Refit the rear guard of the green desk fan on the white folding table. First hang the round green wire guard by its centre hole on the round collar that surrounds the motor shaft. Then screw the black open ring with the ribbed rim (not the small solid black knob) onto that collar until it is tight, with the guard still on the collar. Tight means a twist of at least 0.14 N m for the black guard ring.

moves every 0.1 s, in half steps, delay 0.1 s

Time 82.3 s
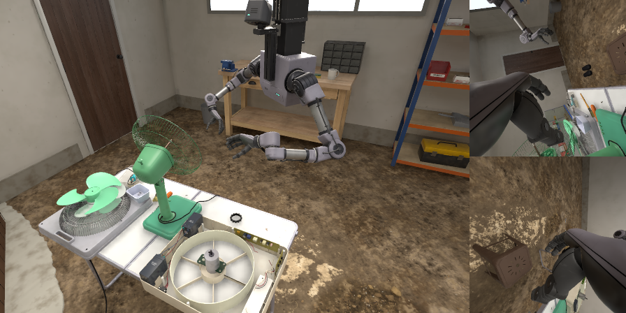C532 R459717682465575444593532485078t515500624i525594625m505594625r485594622l462592607e511638749 L493680543414547480527507404075t515498624i525408625m505408625r485408621l463409608e616672530

hold
R498500498500500500500l500501500
hold
R500500500t500499500i500501500m500494499r500498500
Rt500495500i501505500m500474491r501483497l502493502
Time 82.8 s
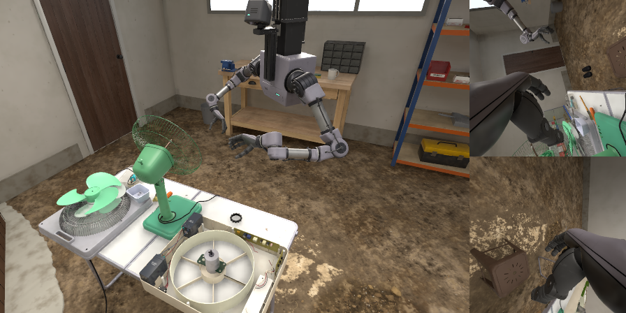C532 R460717682467576444594531486078t515500624i525594625m505594625r485594622l462592608e511638749 L494680544414547480527507404075t515498624i525408625m505408625r485408621l463409608e617671530

Rt500491500i501509500m500459474r504456480l507468500
Rt500489499i501509499m500459460r504452460l511447479
Ri501506499m500475460r502466450l509454455
Rr500487468l504479455
Rm500498489l500498472
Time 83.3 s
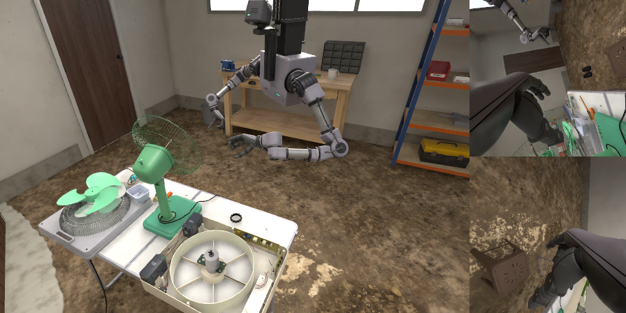C532 R460717682467576444594531486070t515489623i526604625m505545586r489542584l473540589e511638749 L494680544414547480527507404075t515498624i525408625m505408625r485408621l463409608e617671530

Rm500500496r500500494
Rl500500496
hold
B501502502
B502507509
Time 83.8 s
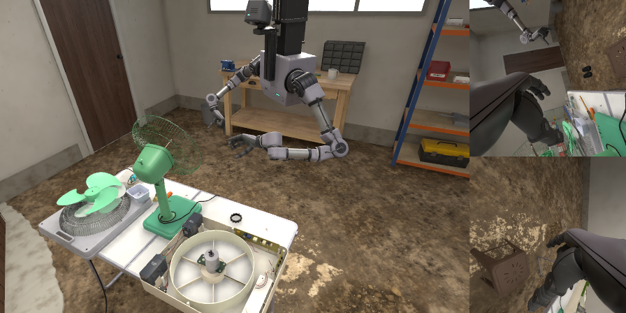C532 R460717682467576444594531486071t515488623i526605624m505544574r489540566l473538560e511638749 L494680544414547480527507404075t515498624i525408625m505408625r485408621l463409608e617671530

B504514519
B506521530
B508529540
L500500498 B510536549
B511541557
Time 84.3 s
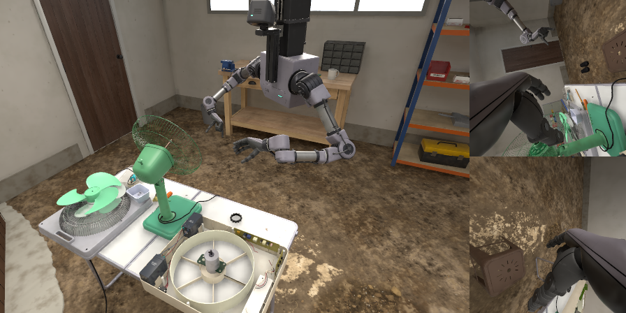C532 R457717661472576441595531496071t515488623i526605624m505544574r489540566l473538559e500638730 L504680527417547471536507407075t515498624i525408625m505408625r485408621l463409608e630671524

B512547564
B512552571
B513555575
B513558580
B514559582
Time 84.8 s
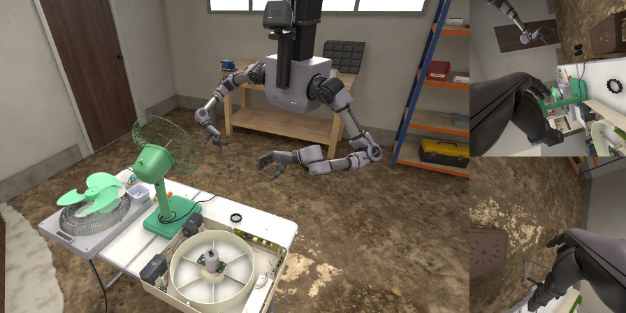C532 R458717613486576436594531516071t515488623i526605624m505544574r489540566l473538559e485638693 L533680492425547454555507417075t515498624i525408625m505408625r485408621l463409608e654671517

B514561584
B514561584
B513560582
B513558580
B513555576
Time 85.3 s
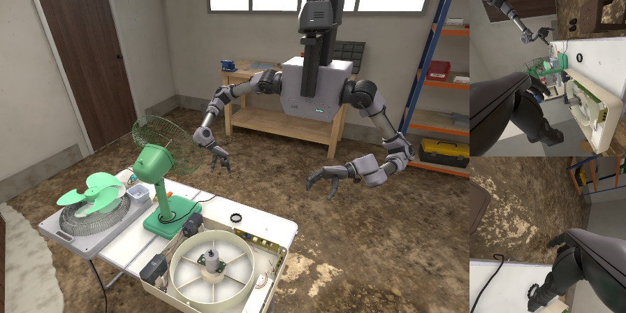C532 R476717550505576435584531544071t515488623i526605624m505544574r489540566l473538559e479639635 L584680457442547434578507437075t515498624i525408625m505408625r485408621l463409608e692671518

B512552571
B511546564
B510541557
B510535550
B508530541
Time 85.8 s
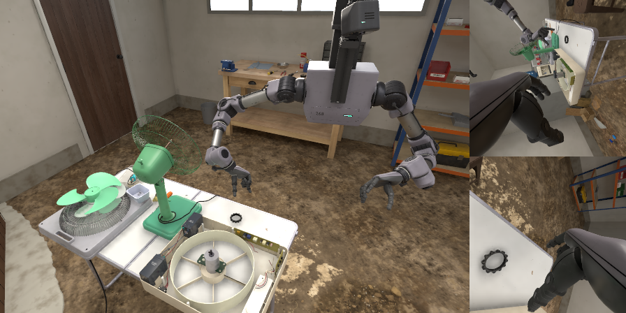C532 R505717505521576438571531563071t515488623i526605624m505544574r489540566l473538559e486638587 L632680442460547421591507458075t515498624i525408625m505408625r485408621l463409608e722671526

B506522531
B504515521
B503507510
hold
hold
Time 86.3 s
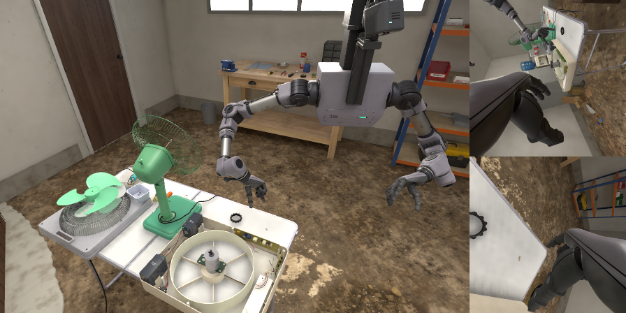C532 R520717488527576441564531570071t515488623i526605624m505544574r489540566l473538559e493638568 L653680438469547418594507468075t515498624i525408625m505408625r485408621l463409608e734671532

hold
hold
hold
hold
hold
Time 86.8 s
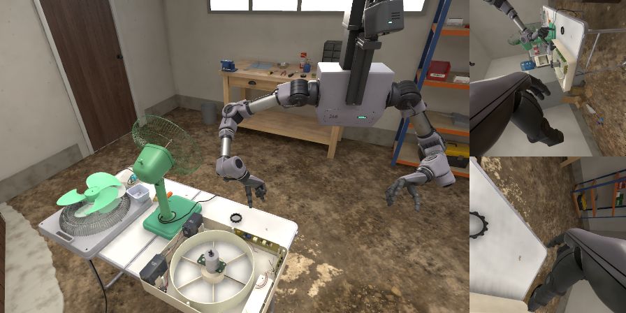C532 R520717488527576441564531570071t515488623i526605624m505544574r489540566l473538559e493638568 L653680438469547418594507468075t515498624i525408625m505408625r485408621l463409608e733672532

R475512507517516503500t500502501i500498501
R449526511534532508500t500501500i499496501
R439530513540538509500
R442530515542540509500t500506502i499491502m500500499r500500499
R446528518542540509500t500504501i500498500m500499500r500499500
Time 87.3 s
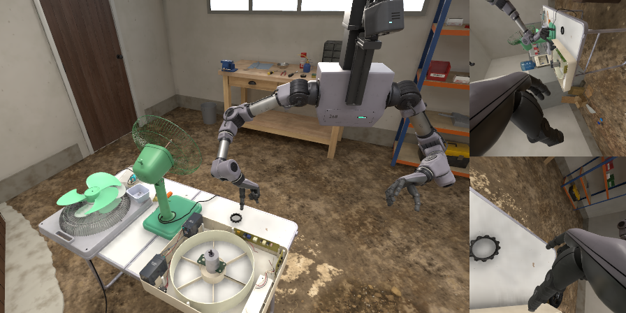C532 R508723492510590458579518558067t515490623i525600626m505544574r489540566l473538559e495645566 L653680438469547418594507468075t515498624i525408625m505408625r485408621l463409608e734671532

R455526518542538509500t500506502i500496501m500500499r500500499
R461522519542538509500t500515503i499488502m500500498r500500498l500500498
R467520518544540508500t500501500i500499500m500501500r500501500l500499500
R473516519544540508500t500499499i500500499m500500501r500500501l500500501
R479514518544538506500t500495498l500500501
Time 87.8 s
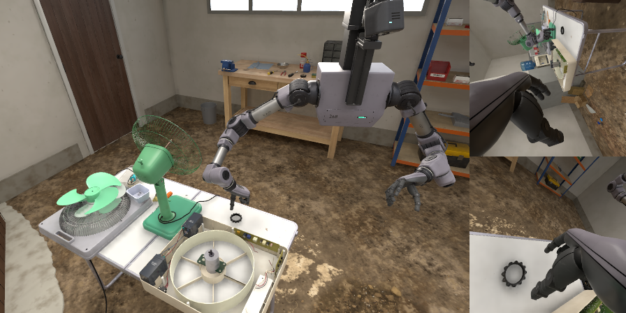C532 R498729497496599490593507535053t515500626i525592627m505544573r489540565l473537559e498652560 L653680438469547418594507468075t515498624i525408625m505408625r485408621l463409608e734671532

R483514517541536505500t500500499i500500499
R486518513538534505500t500503500i500498500
R489530506529526505500t500502500
R490544500521516502500t500512501i499488501m500500498r500500498l500500499
R493556493511508502500t500501500i500499500m500500501r500500501l500500501
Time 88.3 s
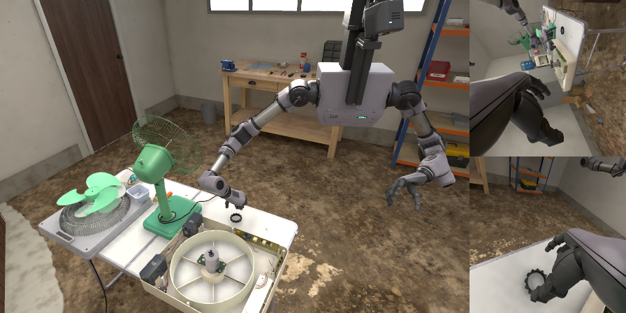C532 R494735502495597524600503509054t515499625i525593626m505543574r489540566l473538559e502660551 L653680438469547418594507468075t515498624i525408625m505408625r485408621l463409608e734671532

R494562489504504501500t500505500i500496500m500500499r500500499l500500499
R494560489t500496499i501505499m500500501r500500501l500500501
R497550492t500501500i500499500l500500499
R497542496t500508500i499492500m500500498r500500498l500500498
R500534498t500501500i500499500m500500501r500500501l500500501
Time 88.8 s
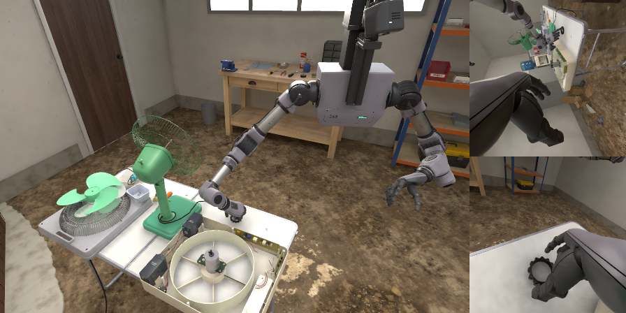C532 R493749500496596527600503506048t515503625i524589626m505543574r489540566l473538559e508666539 L653680438469547418594507468075t515498624i525408625m505408625r485408621l463409608e734671532

R500520500t500505500i500496500m500500499r500500499l500500499
Rt500495499i501506499m500500501r500500501l500500501
Ri501506499
Rm500500501r500500501l500500501
Rt500501500i500499500
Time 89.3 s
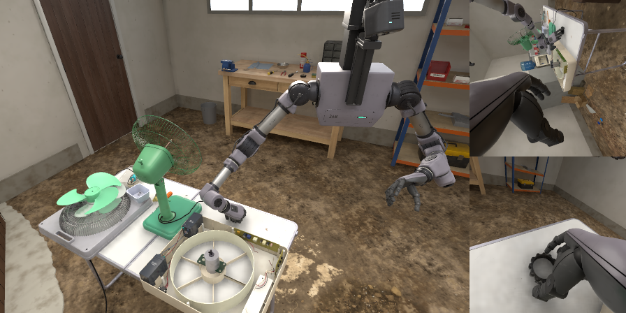C532 R492753500495596527600503506048t515503624i524590625m505543574r489540566l473538559e510667535 L653680438469547418594507468075t515498624i525408625m505408625r485408621l463409608e734672532

Rt500506500i500494500
hold
Rt500505500i500494500
Rt500504500i500494500
Rt500504500i500494500
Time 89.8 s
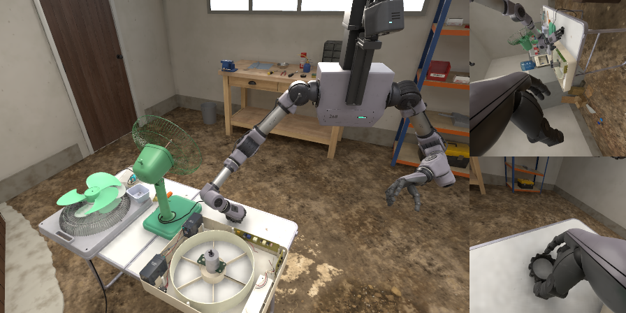C532 R493752500495596527600503506040t515509624i524585625m505543574r489540566l473538559e510667536 L653680438469547418594507468075t515498624i525408625m505408625r485408621l463409608e734671532

Ri500494500
Rt500499500i500498500
Rt500506500i499492500m500500499r500500499l500500499
Rt501513499i499486499m500500497r500500497l500500497
Rt501518498i499483498
Rm500500497r500500497
Rt502518498i499482497m500500497r500500497l500500498
Rm500500497l500500498
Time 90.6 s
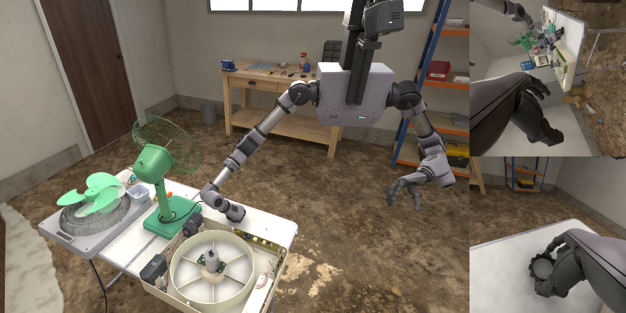C532 R493752500495596527600503506035t514512624i524582625m505544571r489540563l473538556e510667536 L653680438469547418594507468075t515498624i525408625m505408625r485408621l463409608e734671532

Rm500500497r500500497l500500498
R500498500m500500497r500500497l500501498
R500478502
R501452504m500500497r500501497l500501498
R503424508498498500500
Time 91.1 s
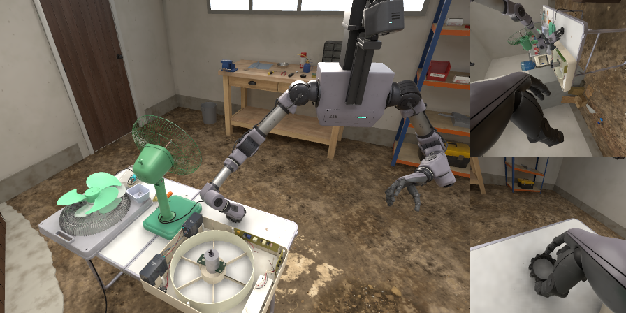C532 R493751500495596527600504506035t514512624i524581625m505544567r489540559l473538554e509667537 L653680438469547418594507468075t515498624i525408625m505408625r485408621l463409608e734672532

R508408509496496501500
R513404492488488500500m500501498r500501499l500501498
R517414469480480502500
R521422445472472501500
R525426437468466502500
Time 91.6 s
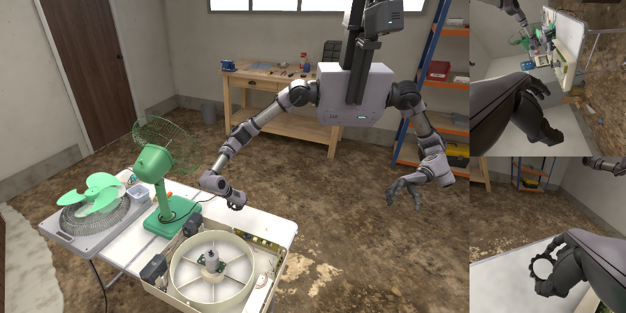C532 R495730498491598518599507514036t514512624i524581625m505544563r488542556l472540551e502659551 L653680438468547418594507468075t515498624i525408625m505408625r485408621l463409608e734671532

R531428437466464502500
R536428441466462502500
R543428447466462502500
R551426454468462502500
R556426463468460502500
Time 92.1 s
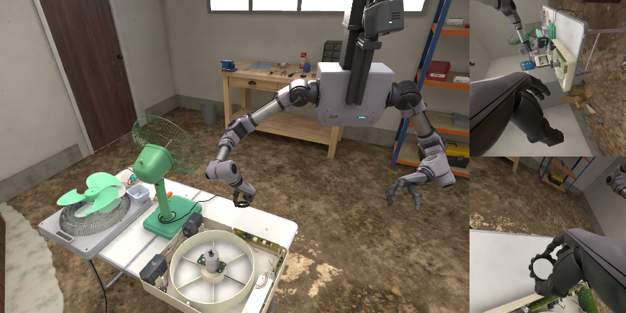C532 R505708480488598482588519544036t514512624i524581625m505545563r488542556l472540551e496651551 L653680438469547418594507468075t515498624i525408625m505408625r485408621l463409608e734671532

R562426471470458501500
R565430480471458499500
R566432484473460499500t504518498r500501500l500501500
R541458493484474499500
hold
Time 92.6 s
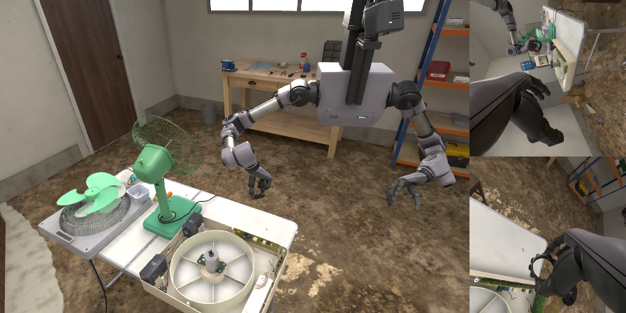C532 R520691473497590457569533564036t514512624i524581625m505545563r488542556l472540551e493646551 L653680438469547418594507468075t515498624i525408625m505408625r485408621l463409608e734671532

hold
hold
hold
B500500499
B501498494
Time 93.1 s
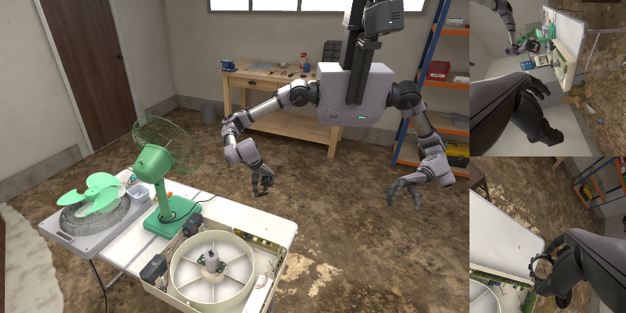C532 R522689473499589454566535566036t515512624i524581625m505545563r488543556l472541551e493645551 L653680438469547418594507468075t515498624i525408625m505408625r485408621l463409608e734671532

B504496485
B507493473
B510490461
B512488451
B513486443
